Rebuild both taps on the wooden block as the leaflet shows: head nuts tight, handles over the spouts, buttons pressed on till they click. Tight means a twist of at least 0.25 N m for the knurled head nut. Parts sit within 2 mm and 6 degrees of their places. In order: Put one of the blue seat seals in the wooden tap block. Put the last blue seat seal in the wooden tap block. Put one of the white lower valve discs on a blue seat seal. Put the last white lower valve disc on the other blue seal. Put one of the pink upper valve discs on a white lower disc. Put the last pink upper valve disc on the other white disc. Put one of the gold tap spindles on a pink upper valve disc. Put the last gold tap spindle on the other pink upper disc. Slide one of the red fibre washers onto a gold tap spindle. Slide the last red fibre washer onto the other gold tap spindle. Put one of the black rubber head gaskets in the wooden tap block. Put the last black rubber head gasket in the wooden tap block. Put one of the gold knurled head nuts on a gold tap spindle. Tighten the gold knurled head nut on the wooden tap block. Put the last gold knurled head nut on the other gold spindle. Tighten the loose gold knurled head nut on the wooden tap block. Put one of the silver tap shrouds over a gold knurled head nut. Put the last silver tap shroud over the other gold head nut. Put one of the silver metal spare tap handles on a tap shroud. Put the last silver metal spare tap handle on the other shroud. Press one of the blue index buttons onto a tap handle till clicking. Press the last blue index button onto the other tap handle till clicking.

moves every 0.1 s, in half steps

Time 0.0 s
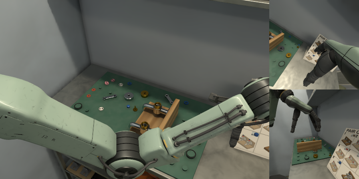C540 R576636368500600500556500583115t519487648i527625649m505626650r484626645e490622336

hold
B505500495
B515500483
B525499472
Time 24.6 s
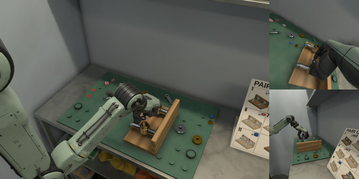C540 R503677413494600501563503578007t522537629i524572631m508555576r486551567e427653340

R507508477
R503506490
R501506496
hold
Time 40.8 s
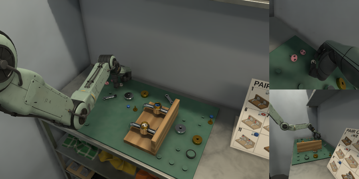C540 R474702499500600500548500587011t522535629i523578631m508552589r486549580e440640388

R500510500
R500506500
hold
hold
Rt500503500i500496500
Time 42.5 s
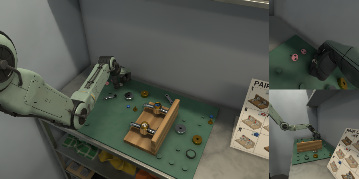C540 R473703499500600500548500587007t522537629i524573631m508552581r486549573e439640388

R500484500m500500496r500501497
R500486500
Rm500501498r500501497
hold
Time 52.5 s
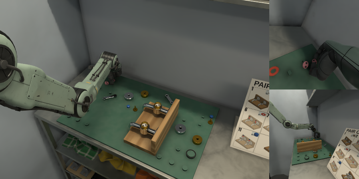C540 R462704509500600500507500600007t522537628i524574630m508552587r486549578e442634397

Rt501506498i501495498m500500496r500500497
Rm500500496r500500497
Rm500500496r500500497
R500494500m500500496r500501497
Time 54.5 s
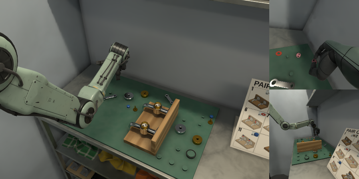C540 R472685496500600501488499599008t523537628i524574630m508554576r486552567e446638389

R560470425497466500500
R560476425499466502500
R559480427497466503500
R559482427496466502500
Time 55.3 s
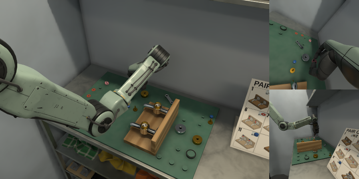C540 R499677463501600501439500580008t523537628i524574630m508554576r486552567e462637380

R563494422497468500500
R566496422497470500500
R561500428499476502500
R553504435499480502500
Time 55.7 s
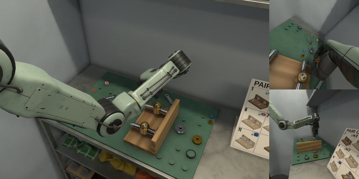C540 R511676449500600501426500567008t523537628i524574630m508554576r486552567e472634377

R544506445497488500500
R535508456
R524508468497498500500
R517508480
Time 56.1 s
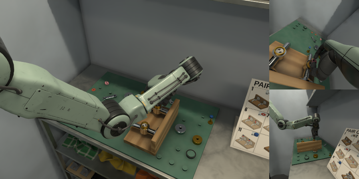C540 R519678438500600500422500562008t523537628i524574630m508554576r486552567e476632375

R508508491
R501506498
R499504502498500499500
hold
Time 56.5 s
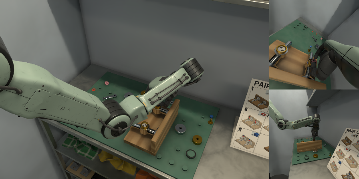C540 R520679437500600500422501562008t523537628i524574630m508554576r486552567e477632374

R500498500
hold
hold
hold
R498504499502508501500
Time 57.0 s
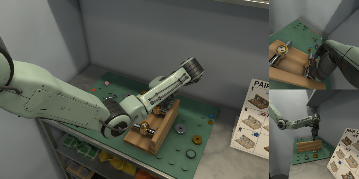C540 R520679437500600500422501562008t523537628i524574630m508554576r486552567e477632374

R498508499502514501500
R498506499
R500504500
R500504500
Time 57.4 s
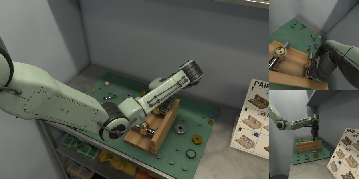C540 R520680437500600500426500567008t523537628i524574630m508554576r486552567e475633373

hold
hold
hold
Rt500503499i500497499
R500502500t499500500i500499500
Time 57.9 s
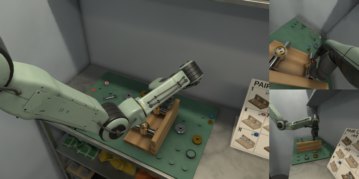C540 R520680437500600500426500567008t522537629i524574630m508554576r486552567e475633373

Rt500499500i500501500
hold
Rt501498500i500502500
Rt500499500i499503500m500499506r500498505
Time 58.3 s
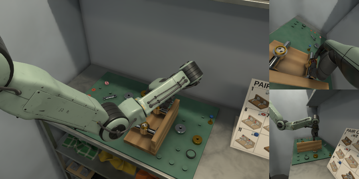C540 R520681437500600500426500567010t523536628i524575630m508554576r486552567e475634373

R500494500m500498509r500497508
R500488500m500498509r500498509
R500484500m499500507r500499507
R500484500
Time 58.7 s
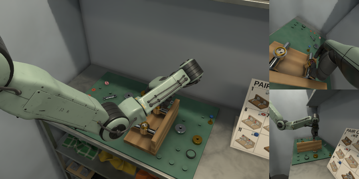C540 R520679437500600500426500567010t522536628i523577630m508552587r486549577e475633373

R500490500m500500503r500500502
Rr500500501
Rr500500501
hold
R499498502
R492494506
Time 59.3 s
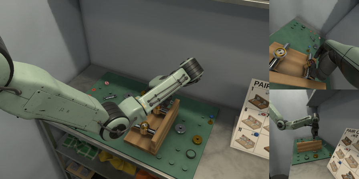C540 R520677437500600500426500567010t522535628i523578630m508552589r486548579e476633373

R486490514500502500500t500499500
R475492526500506503500
R465498538500512506500
R452504551501520508500
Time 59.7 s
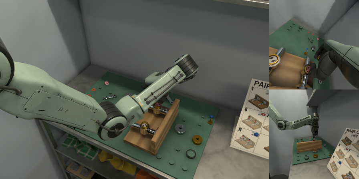C540 R514676443498600500429498571011t522535628i523578630m508552589r486548579e473634374

R444508560502524510500
R441512563501528511500
R441514560501532514500
R445514559501532514500
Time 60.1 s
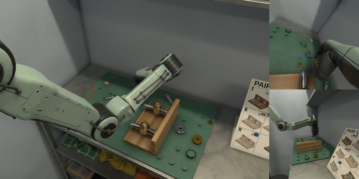C540 R501678456489599501446493584011t522535628i523578630m508552589r486548579e465637376

R448514555500532513500
R448514555500532513500
R449516554498532514500
R450518552498532514500
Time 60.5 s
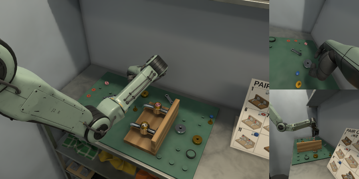C540 R489681469479598503469490595011t522535628i523578630m508552589r486548579e459640376

R450520552497532513500
R448520555496530515500
R447520557496530515500
R444522560494532513500
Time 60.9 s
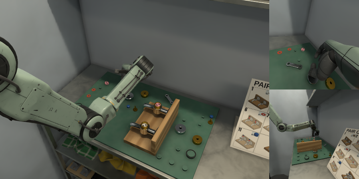C540 R477686481469595505492492599011t522535628i523578630m508552589r486548579e453641378

R441526563493530515500
R443526562494526513500
R448526555495522509500
R457524548498514506500
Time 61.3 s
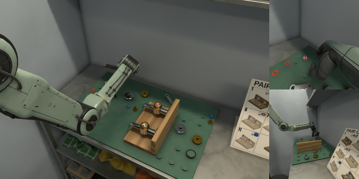C540 R464691495461592506513499599011t522535628i523578630m508552589r486548579e448640384

R466520537500508503500
R477514525
R483510517
hold
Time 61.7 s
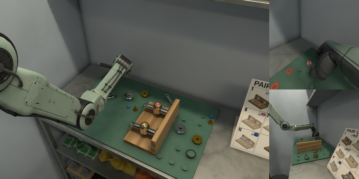C540 R458695501459591507516500599011t522535628i523578630m508552589r486548579e447638388

R499502502
R500500500
hold
hold
R493506499
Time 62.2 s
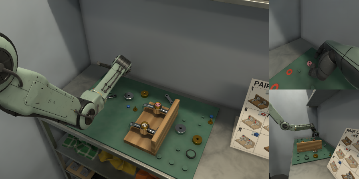C540 R458695501460591507516499599011t522535628i523578630m508552589r486548579e446638388

R486514501
R483520501
R485522503
R487520502
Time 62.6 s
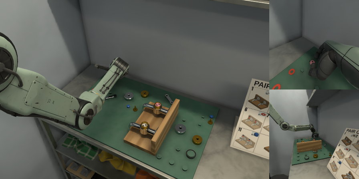C540 R455698501460591507516499599011t522535628i523578630m508552589r486548579e445639388

R492514501
R496510499
R497508500
hold
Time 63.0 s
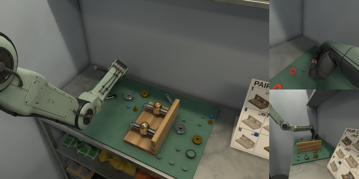C540 R453702502460591507516499599011t522535628i523578630m508552589r486548579e445639388

hold
Rt500501500i500498500
Rt500505500i501495500
hold
Ri501495500
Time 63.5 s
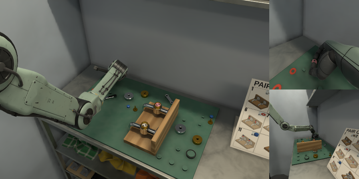C540 R453702502460591507516499599005t522538629i524573630m508552589r486548579e445639388

Ri500495500
Rt500501500i500495500
Rt500502500i501495500
Rt500503500i500501500
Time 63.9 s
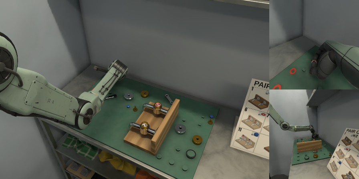C540 R453702502460591507516499599001t522540629i525568631m508552589r486548579e445639388

Rt500504500i500501500
Rt500505500
R500500500
R500496500t500505500
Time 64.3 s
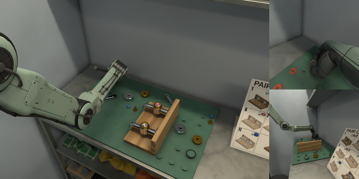C540 R453701502460591507516499599000t522544629i524570631m508552589r486548579e445639388

R502492501
R503488500t500504500
R503484500t500500499i500497499
R503490500t500502498i500495498m500500497r500500498
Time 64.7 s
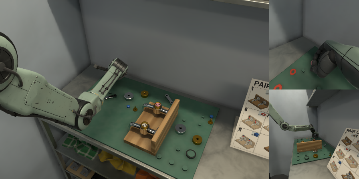C540 R453699502460591507516499599000t522548629i524569631m508552589r486548579e445639387

Rt500504497i501493497m500499496r500500496
Rt500499501i500499501m500500501r500500501
Rt500502501i500498501
R500498500t500500501i500499500r500500502
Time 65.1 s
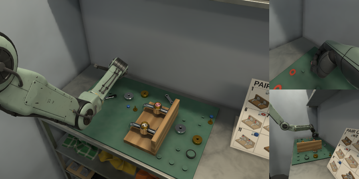C540 R454699502460591507516499599000t522548628i525565631m508552589r486548579e445639387

R498492499500502500500t501506497i501493496m500501498r500500498
R500486497500506500500t502512493i503488493m500500496r500500496
R501484498500510500500t502515491i503486491
R504484498502514501500t502514492m500500496r500500497
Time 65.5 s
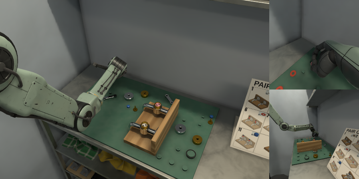C540 R454697501460591509519499598000t523551627i530562630m508552586r486548576e444640386

R508486494502520501500i498488492m500500496r500500497
R511490491502522501500i501487492m500500496r500500497
R512494492502520501500i502487492m500500496r500501497
R512502492502516501500r500501497
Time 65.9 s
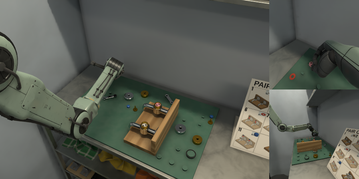C540 R456694500461591516534498594000t521551627i526563630m508552581r486549573e441643381

R510506495502512501500t503506496i501493495m500500501r500500501
R507508498500508500500t502494500i499506499m500500506r500499505
R504504498500504500500t501485502i498514501m500500507r500499507
Rt501485502i498514501m500500507r500500506
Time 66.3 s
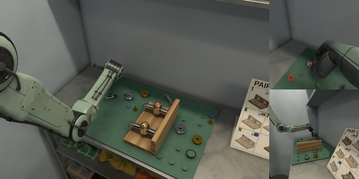C540 R458695500462590519541498591000t522548627i525566629m508552584r486548575e441644379

R500500500m500500503
Rt500496500m500500503
R499502502
R493506502
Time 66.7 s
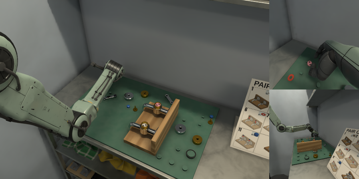C540 R458695500462590520541498591011t522535628i524578630m508552589r486549579e441644379

R488512505
R485520508
R485522508
R488520505
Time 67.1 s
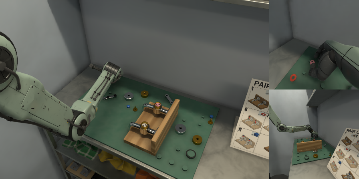C540 R455699501462590520541498591011t522535628i524578630m508552590r486549579e440644380

R492516504
R496510502
R497506500
hold
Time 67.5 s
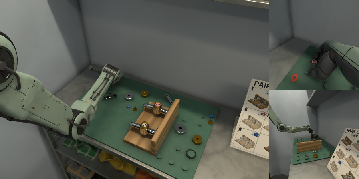C540 R453702502462590520541498591011t522535628i524578630m508552590r486549579e439643380

hold
Rt500501500i500499500
Rt500505500i500496500
hold
Ri500496500
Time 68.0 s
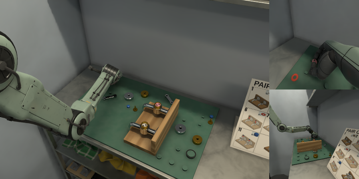C540 R453702502462590520541498591006t522538629i524575630m508552590r486549579e439643380

Rt500497500i500499500
Rt500500499i500498499m500500499r500500499
Rt501503498i501496498m500499496r500500496
Rt501505498i501495498
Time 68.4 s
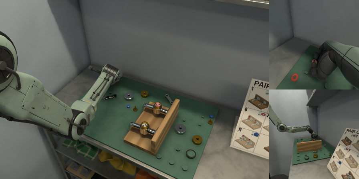C540 R453702502462590520541498591004t523539627i524572629m508552587r486549577e439643380

Rt501505499i501495499m500500496r500500496
Rt500503499m500500496r500500497
Rt499499502i499500502m499501504r500500505
R502496501t499501502i500498502
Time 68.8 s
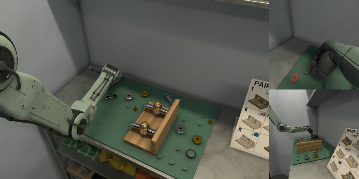C540 R453702502462590520541498591000t523542627i524569630m508552587r487548577e439643380

R503490500t499503502i500497502m500501505
R504486498t500504500i501495500r500500501
R503484497t500505500i500495500
Rt500504500
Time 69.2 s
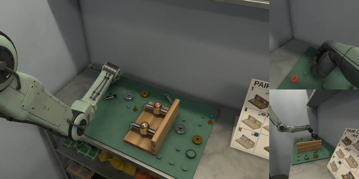C540 R454699501462590520542498591000t522547629i525564631m508552589r486549580e439644380

Rt500504500i500498500
Rt500500499i500498499
Rt501502498i501496497m500500499r500500499
R500498500t501505497i502493496m500500496r500500496
R501488498501500498500t501511495i502489494
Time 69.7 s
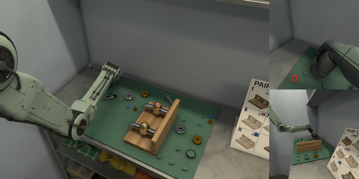C540 R454699501462590520541498591000t522548628i526562630m508552588r486549578e439644380

R503480497504498498500t502515492i503486491m500500496r500500496
R511478493510496498500i501486491m500500496r500500497
R517482489514496499500r500500497
R517494489513496498500t502507495i501494494m500499500r500501500
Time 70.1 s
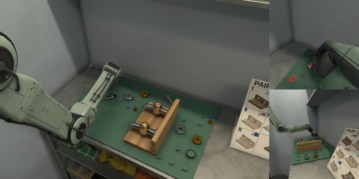C540 R456694500463589525539491591000t521549627i526561630m508553583r487549573e439645376

R515506492508498499500t502495500i499507499m500500504r500500504
R508506496t501487501i498514500m500500506r500500506
R501504498t501486502i498515501m500501505
hold
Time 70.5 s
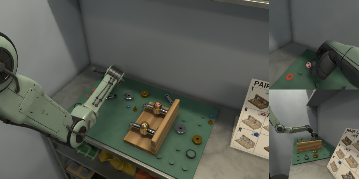C540 R458695499463588528539487591005t522539628i524574630m508552588r487549579e440646374

Rt500496501r500500501
R498500499
R491506498
R483514499
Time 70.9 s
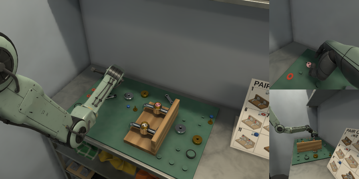C540 R458695499463588528539487591011t522535629i523578630m508553589r487549580e439646374

R480520502501500498500
R481522504
R486518504
R493514505
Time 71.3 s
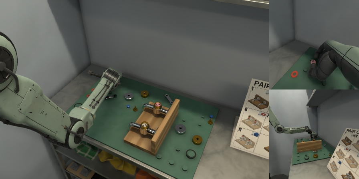C540 R454700499463589528538487591012t522535629i523578630m508553589r487549580e438646374

R497510503
R496506502
hold
R500500500
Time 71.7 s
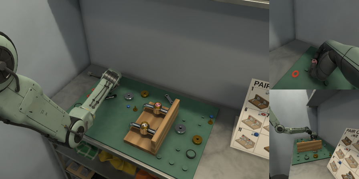C540 R453702500463589528538487591012t522535629i523578630m508553589r487549580e438646374

Rt500502500i500499501
Rt500505500i501496501
Ri501495500
Ri501494500
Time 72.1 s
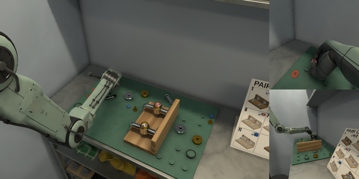C540 R453702500463589528538487591005t522539629i524574631m508553589r487549580e438646374

Ri500495500
Rt500501500i500495500
Rt500501500i501495500
Rt500503500i501495500
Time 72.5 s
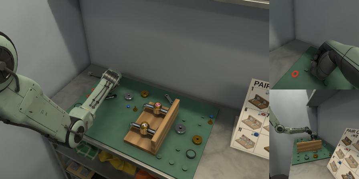C540 R453702500463589528538487591000t523541629i525567631m508553589r487549580e438646374

Rt500504500i501495500
Rt500505500i500496500
Rt500505500
Rt500505500
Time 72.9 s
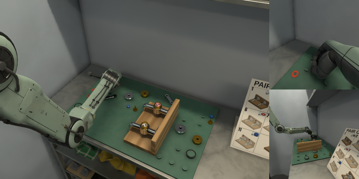C540 R453702500463589528538487591000t522545629i525563631m508553589r487549580e438646374

Rt500505500
R501496498t500501499i500498499
R501490498t500503497i501495497m500500498r500500498
R503486497t501505496i502493496m500500496r500500496
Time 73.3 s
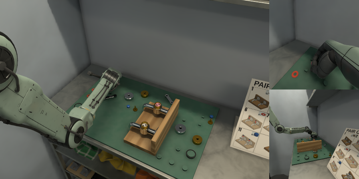C540 R453700500463589528538487591000t522548628i525562631m508553588r487549578e438646374

R503484497t501506497
R503490500i501495497m500500496r500500497
Ri500495497m500500496r500500497
Rm500500496r500500497
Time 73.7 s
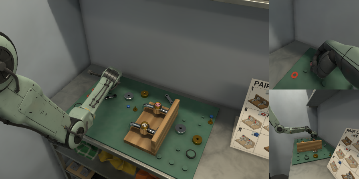C540 R454699500463589528538487591000t522548628i526562630m508553583r487549574e438646374

Rm500500496r500501497
R498498499t501507496i501493496m500500496r500501497
R498494499499502502500t502512493i502489493r500501497
R500490500497506503500t502515491i503486491m500501498r500501497
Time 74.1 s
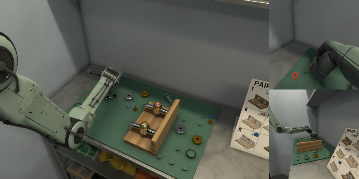C540 R453698500463588528540488591000t522548628i526561630m508553578r486550570e438646374

R502490501496510502500m500501498
R500490500493516502500r500501498
R498490499490522505500r500501499
R500490497489528507500m500500499
